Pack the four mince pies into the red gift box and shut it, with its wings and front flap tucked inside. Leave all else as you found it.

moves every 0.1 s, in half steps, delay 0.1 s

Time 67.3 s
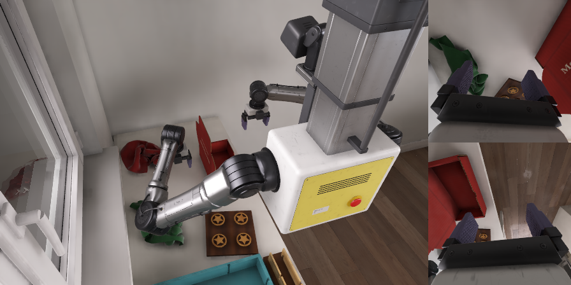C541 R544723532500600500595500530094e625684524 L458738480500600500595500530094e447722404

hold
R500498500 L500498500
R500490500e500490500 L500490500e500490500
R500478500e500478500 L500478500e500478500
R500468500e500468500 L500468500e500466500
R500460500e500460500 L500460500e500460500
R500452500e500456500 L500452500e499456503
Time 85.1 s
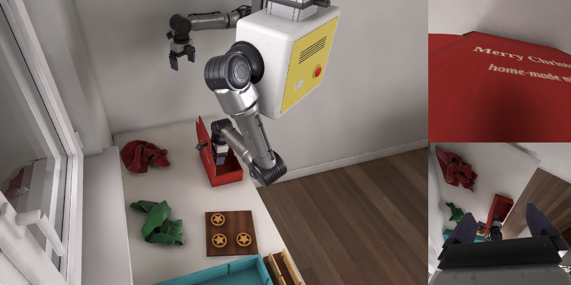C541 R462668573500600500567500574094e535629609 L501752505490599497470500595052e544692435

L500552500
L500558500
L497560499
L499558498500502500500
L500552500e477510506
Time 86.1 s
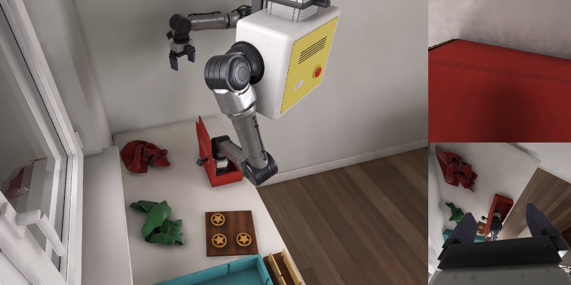C541 R462668573500600500567500574094e535629609 L501775505490599497471500596054e537695439

L500500500
hold
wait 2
L500472500
L500444500
L502426499
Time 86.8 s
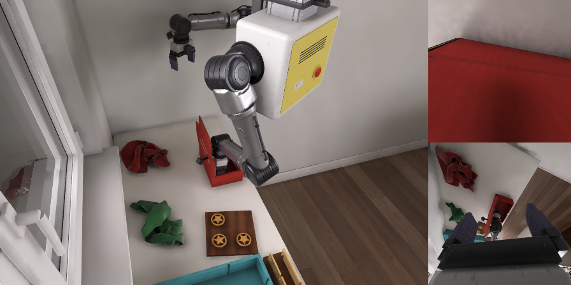C541 R462668574500600500567500574094e535629609 L501771505490599497471500596065e538695438

L503420493
L509424474
L520438451e528478445
L532464426
L538488410
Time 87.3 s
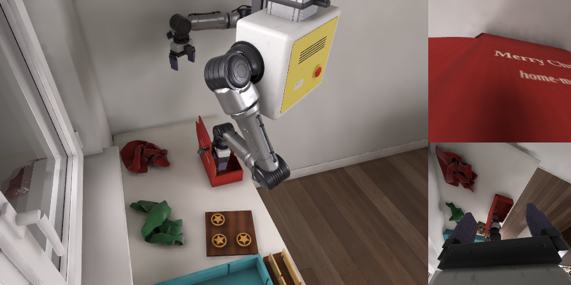C541 R462668574500600500567500574094e535629609 L504752497490599497471500596065e545691430

L541498403
L539500404
L540500406e520448412
L540502406500500500506
L529502403
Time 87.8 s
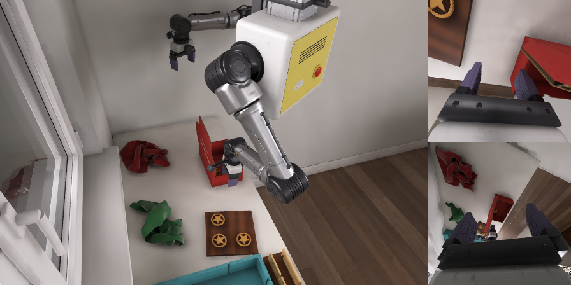C541 R462668574500600500567500574094e535629609 L515751471490599497471500596065e553678407

L516502402
L487504405e477456426
L460508411e456470431
L440510417e447478439
L441512426e447482449
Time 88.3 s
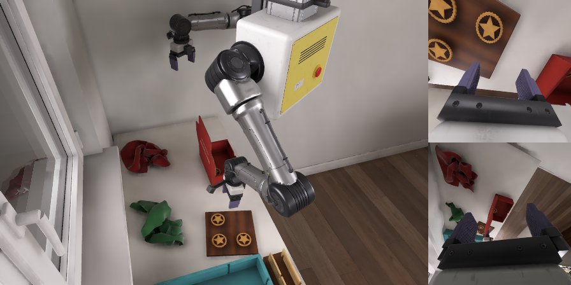C541 R462668573500600500567500574094e535629609 L512752446490599497471500596071e550665386

L459524450
L479536476
L494528494
L496510498
L499502498
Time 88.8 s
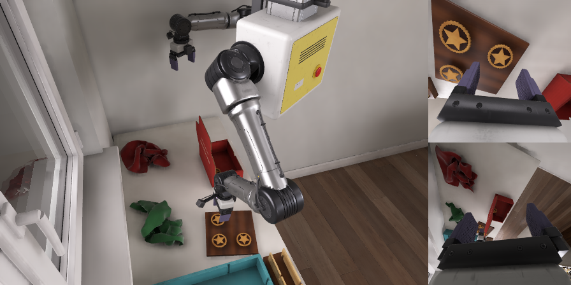C541 R462668574500600500567500574094e535629609 L504759437490599497471500596071e541665380

hold
hold
hold
L500516500
L500534500
L501544502
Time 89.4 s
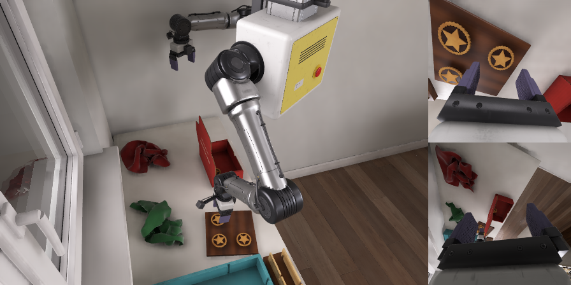C541 R462668573500600500567500574094e535629609 L504761436490599497471500596071e541665380

L501544502
L500540500
L499534498500500500497
L500522500500500500496
hold
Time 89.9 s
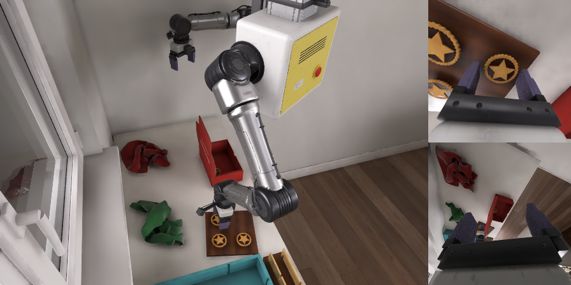C541 R462668573500600500567500574094e535629609 L504772436490599497471500596071e540671385

L500502500
L500500500500500500497
L500500500
L500500500500500500497
hold
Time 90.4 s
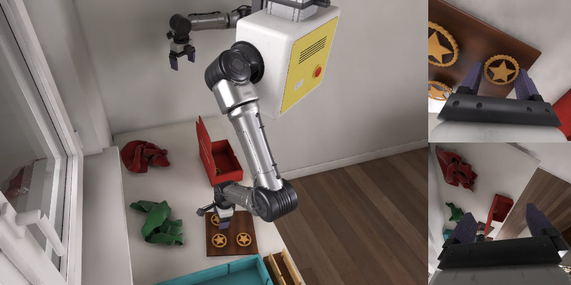C541 R462668573500600500567500574094e535629609 L504773437490599497471500596061e540672386

L500500500500500500497
hold
L500500500500500500497
hold
L500500500500500500497
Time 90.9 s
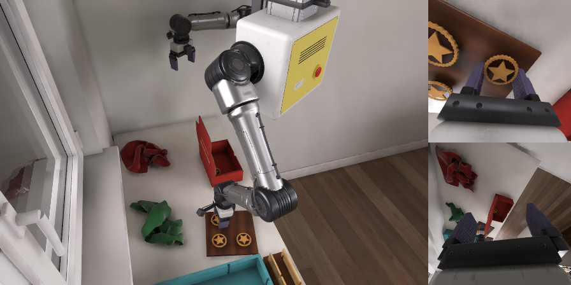C541 R462668573500600500567500574094e535629609 L504773437490599497471500596055e540672386

hold
hold
L500500500500500500497
hold
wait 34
L500472500
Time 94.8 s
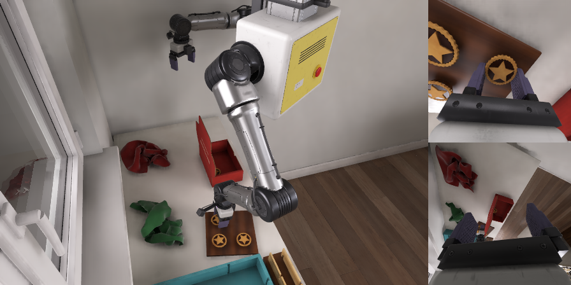C541 R462668573500600500567500574094e535629609 L504773437490599497471500596051e540672386

L500442500
L503424501
L509420511
L527434533e529478497
L547454555e542496523
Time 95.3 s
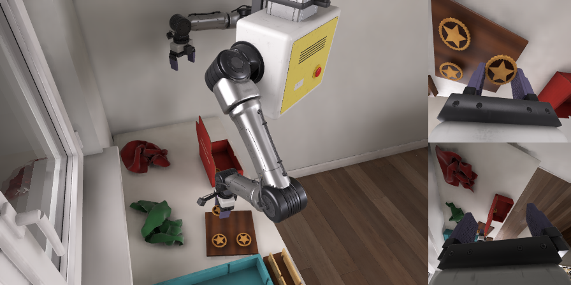C541 R462668573500600500567500574094e535629609 L506756438490599497471500596051e543665381

L559476574e552510545
L557492582
L533500593
L509500600
L484500602
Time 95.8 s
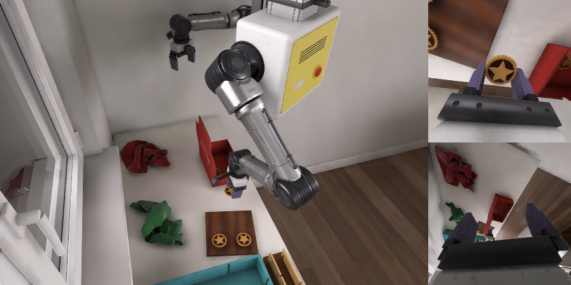C541 R462668573500600500567500574094e535629609 L518751460490599497471500596051e555668394

L470500599e486560579
L462500598e477558580
L461500596e475554584
L462498598e474548587
L463498599e471542589
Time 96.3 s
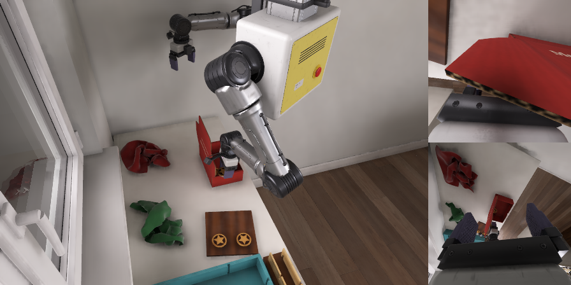C541 R462668573500600500567500574094e535629609 L509751487490599497471500596051e552684416

L463498599e462538588
L462500598e440540576
L461500596e432536574
L463498592e426530569
L472498577e441520559
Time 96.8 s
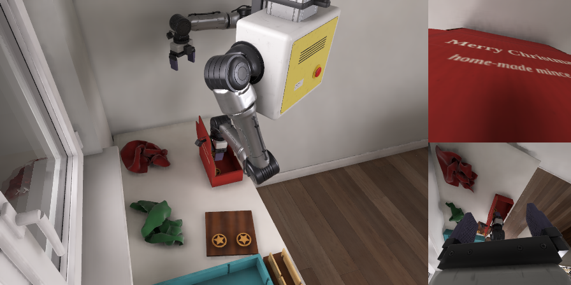C541 R462668573500600500567500574094e535629609 L499751514490599497471500596051e539695440

L478500553e465508545
L490500528
L496500512
hold
hold
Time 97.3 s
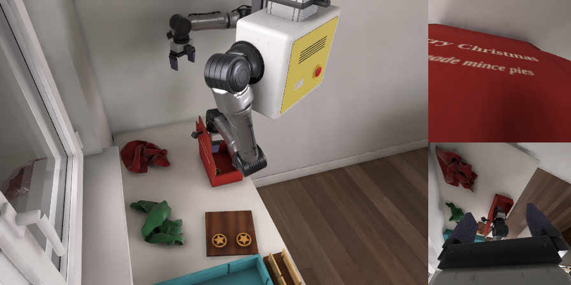C541 R462668573500600500567500574094e535629609 L495751524490599497471500596051e530697450

hold
L500520500
L500540500
L497554499
L497560499
L500562500
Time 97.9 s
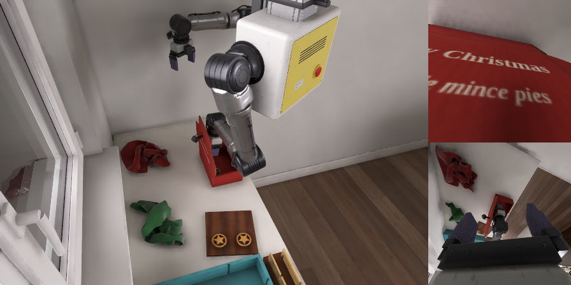C541 R462668573500600500567500574094e535629609 L495759524490599497471500596051e528698451

L500560500
L500550500
L500540500501500502514
L500522500
L498508501
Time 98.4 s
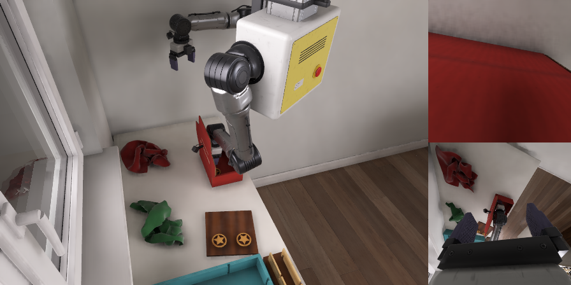C541 R462668573500600500567500574094e535629609 L495774524490599497471500596051e525698454

hold
hold
L502500499
hold
hold
hold
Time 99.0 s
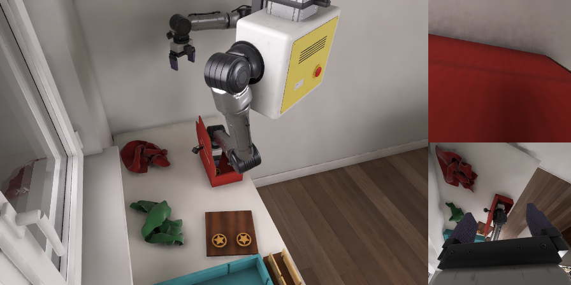C541 R462668573500600500567500574094e535629609 L495775524489599497471500596065e525698455

L500472500e502502489
L500442500500500500506
L499424498
L503418493
L512424471
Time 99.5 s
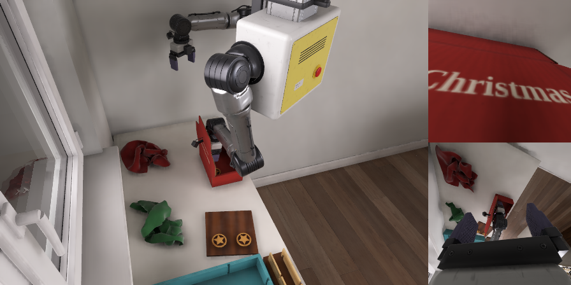C541 R462668573500600500567500574094e535629609 L495762524489599497471500596071e527698451

L519442442
L525470416e529490418
L529492403e526484406
L532500397
L535502397
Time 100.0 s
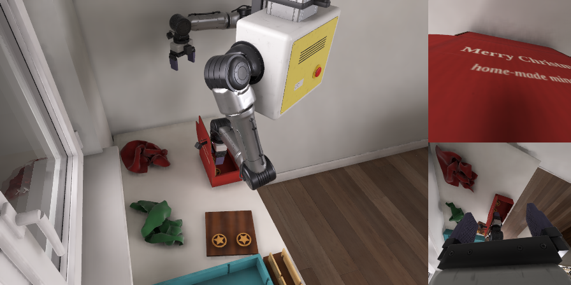C541 R462668573500600500567500574094e535629609 L501752505489599497471500596071e535695434

L533504398
L530504398
L530502398e514456406
L531502400
L531502400
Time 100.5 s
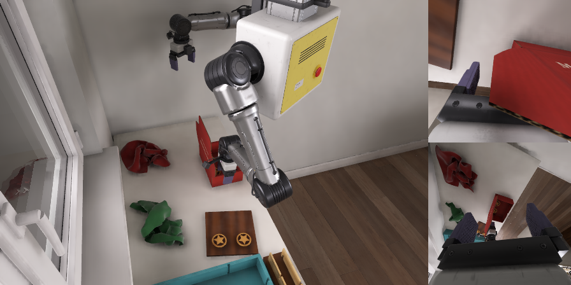C541 R462668573500600500567500574094e535629609 L509752477489599497471500596071e542685408

L533504398
L531504400
L531502400e500434425
L531502400
L530502398
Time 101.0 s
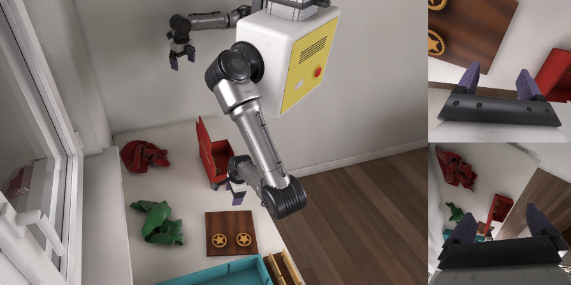C541 R462668574500600500567500574094e535629609 L518753449489599497471500596071e545668385

L533502398
L531502400e494432448
L531504400e459440443
L529506403e413456438
L519518432e427484462
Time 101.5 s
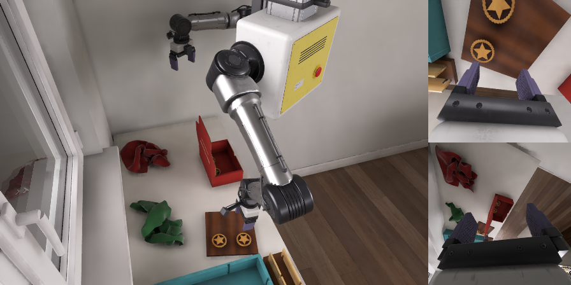C541 R462668573500600500567500574094e535629609 L527754421489599497471500596071e542649369

L512530463
L508524487
L502510496
hold
hold
